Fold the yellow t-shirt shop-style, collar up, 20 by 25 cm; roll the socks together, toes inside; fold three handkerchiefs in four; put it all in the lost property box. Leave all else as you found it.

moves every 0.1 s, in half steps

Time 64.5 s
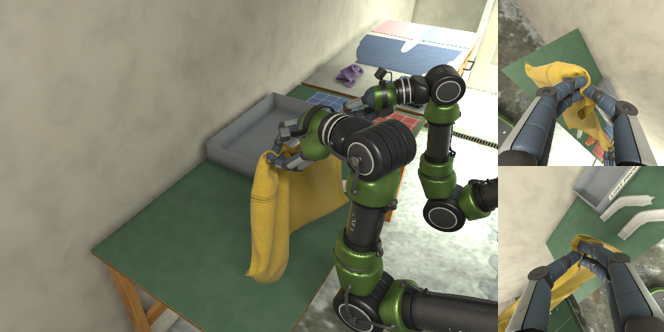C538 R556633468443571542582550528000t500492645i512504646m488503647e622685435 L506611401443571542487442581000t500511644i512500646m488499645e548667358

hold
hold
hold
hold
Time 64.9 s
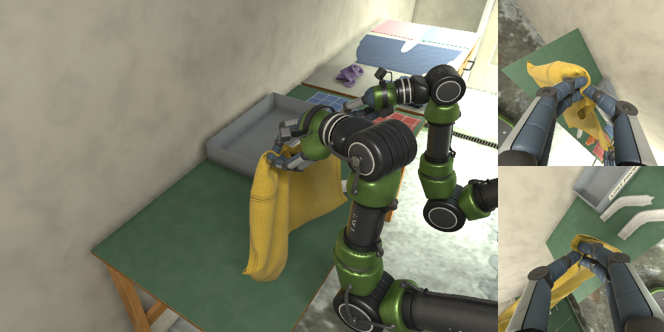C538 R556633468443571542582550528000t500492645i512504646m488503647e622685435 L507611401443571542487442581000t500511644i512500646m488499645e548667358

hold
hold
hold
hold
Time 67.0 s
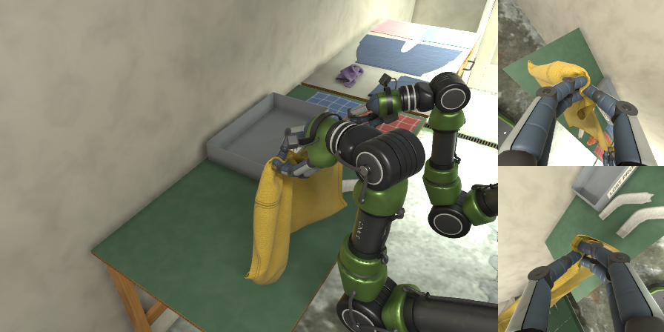C538 R559637466442570542582551528000t500492645i512504646m488503647e626689433 L510614399443571542487442580000t500511644i512500646m488499645e550671356

R515532488502500502500 L517526488
R509532493 L511526493
R507532495 L507526495500500502500
R502534500 L502526498
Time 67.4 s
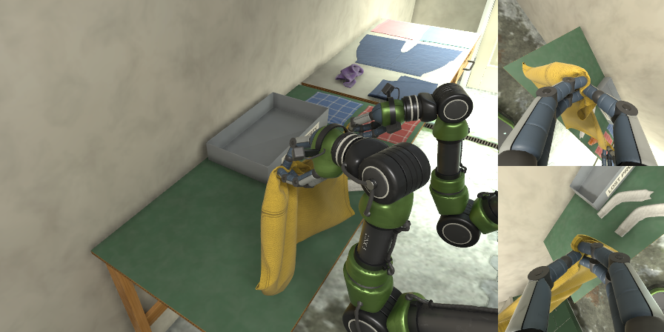C538 R560642464442569542581551529000t500492645i512504646m488502647e631694429 L511619398443570542488441580000t500511644i512500646m488499645e553675354

R496532502 L496528502
R487532510 L489528507
R479532513 L479528513
R472532520 L472528520500498498500
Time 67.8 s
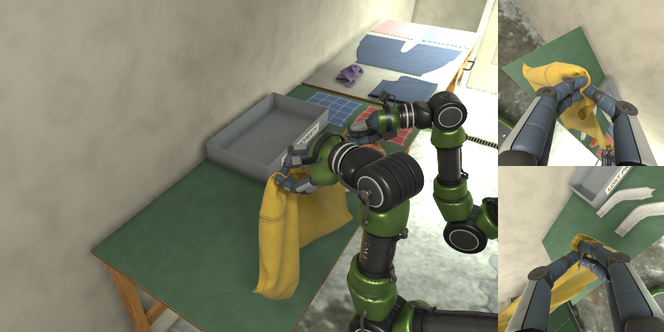C538 R559648466442569542581551529000t500492645i512504646m488502647e635696426 L510624399442570542488441580000t500511644i512500646m488499645e556680352

R467530522500500498500 L467528522
R463530527 L463528527
R459530529 L459530529500500500500
R458532532 L455528530
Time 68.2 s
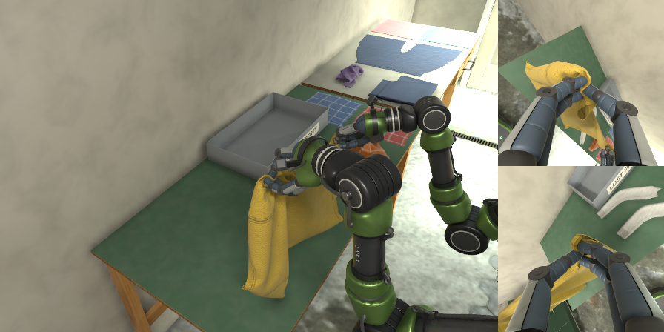C538 R553653470442570542582550528000t500492645i512504646m488502647e635697426 L504628403443571542487442580000t500511644i512500646m488499645e558682350

R456532532498500500500 L455530530
R458532532 L455530530500500500500
R457532530 L459532529
R461534529 L461532529
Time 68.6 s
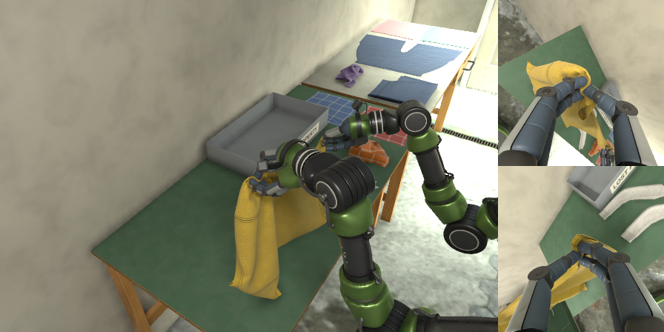C538 R546658475443571541582550528000t500492645i512504646m488502647e635696426 L497633408443571542487442580000t500511644i512500646m488499645e558683349

R461534529 L461532527
R461534527 L461532527
R459534529 L461532527
R459534527 L459534529
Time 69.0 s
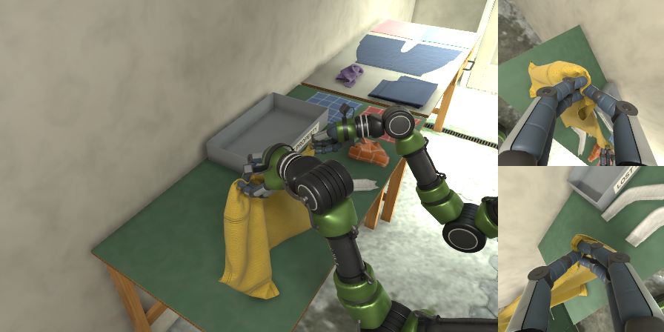C538 R539664480443571541582550528000t500492645i512504646m488502647e634696427 L490639413443571542487442580000t500511644i512500646m488499645e559684348

R459534529 L459536529
R459536529 L457536530
R458536532 L457536530
R458536532 L457536530
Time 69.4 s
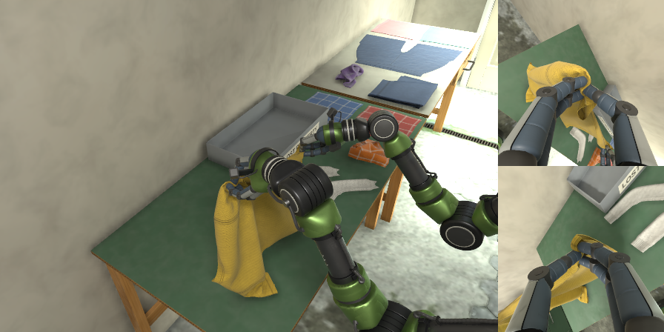C538 R532671485443571541582550528000t500492645i512504646m488502647e633695428 L483645419443571542487442580000t500511644i512500646m488499645e559684348

R457536530 L457536530
R457536530 L457538530
R457538530 L457538530
R458536532 L457538530
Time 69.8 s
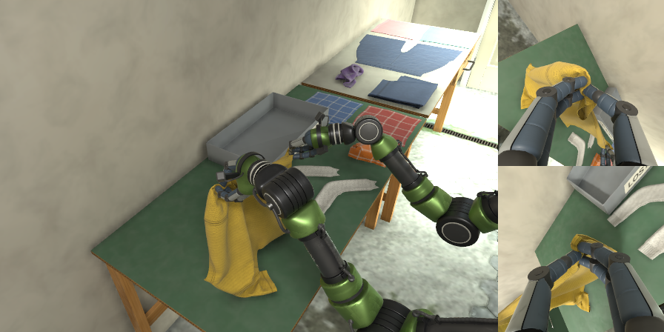C538 R524677491443571541582550528000t500492645i512504646m488502647e630693430 L475652424443571542487442580000t500511644i512500646m488499645e558683349

R458538532 L457538530
R457538530 L457538530
R459538529 L459538529
R459538529 L459538529
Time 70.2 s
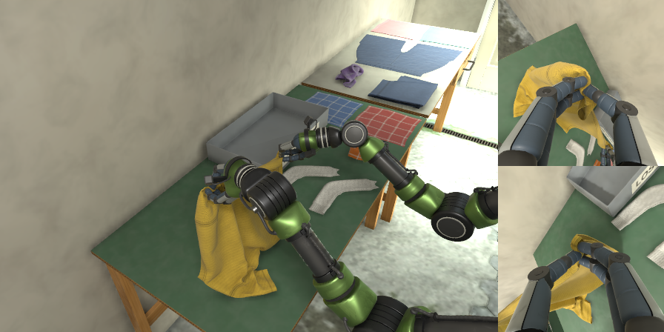C538 R518682495443571541582550528000t500492645i512504646m488502647e627690432 L469658429443571542487442580000t500511644i512500646m488499645e557681350

R459538529 L459538527
R459538529 L459538527
R461540527 L461540527
R461540527 L461540527
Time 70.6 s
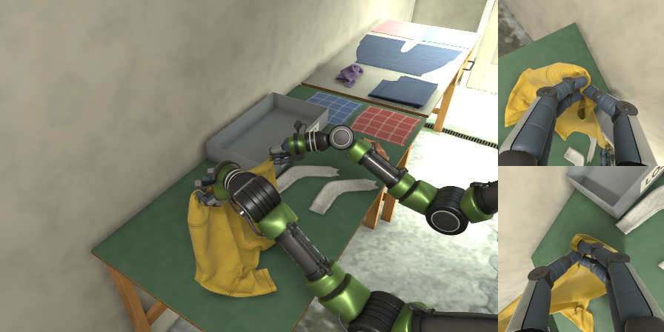C538 R510690501442571541582550528000t500492645i512504646m488502647e624686435 L461665434443571542487442580000t500511644i512500646m488499645e555679351

R461542527 L461540527
R461540529 L461542527
R461542529 L461542527
R461540529 L461542527
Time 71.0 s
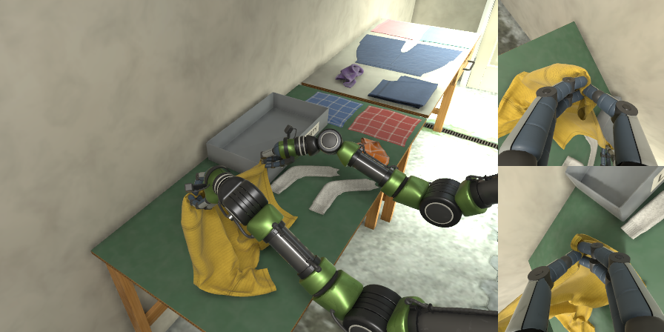C538 R503697506442571541582550528000t500492645i512504646m488502647e619682438 L455672439443571542487442580000t500511644i512500646m488499645e552676353

R461542527 L461542527
R461542527 L461542527
R463538525 L463540525
R476526517 L474528517
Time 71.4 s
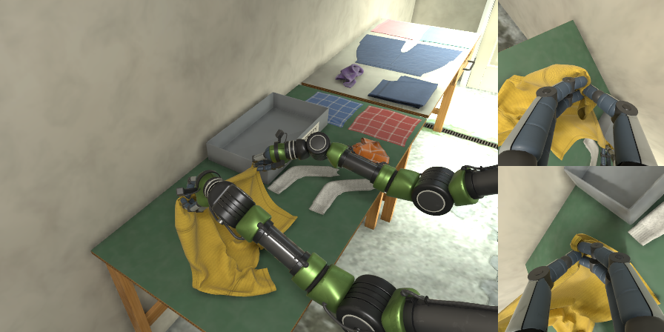C538 R496704511442571541582550528000t500492645i512504646m488502647e614674442 L448679444443571542487442580000t500511644i512500646m488499645e549671355

R489512509
hold
R504498498
hold
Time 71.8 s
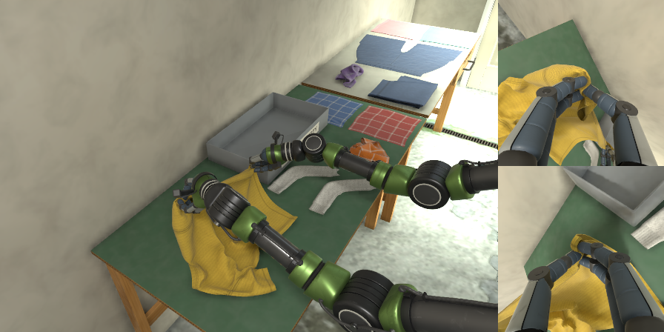C538 R495706512442570541582550528000t500492645i512504646m488502647e612671443 L446682445443571542487442580000t500511644i512500646m488499645e548669356

hold
hold
hold
hold
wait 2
